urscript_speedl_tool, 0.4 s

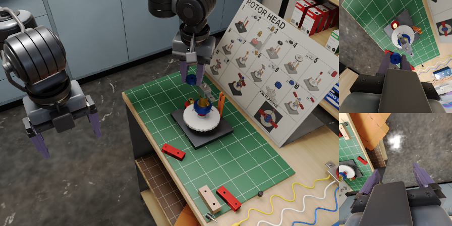R -198 492 364, 0 100 0, -88 0 -48, 94. L 57 550 606, 1 100 -1, 95 -1 -30, 30. Base. Camera 1619, 0 75 66, 100 0 0

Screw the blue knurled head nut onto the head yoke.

speedl(in_tool([0.000, 0.000, 0.000, 0.00, 0.00, 0.00]), a=5) # right
rq_move(0) # right
speedl(in_tool([0.041, 0.076, 0.016, 0.01, 0.00, -0.60]), a=5) # left
rq_move(254) # left
set_base([0.000, 0.000, 0.000])
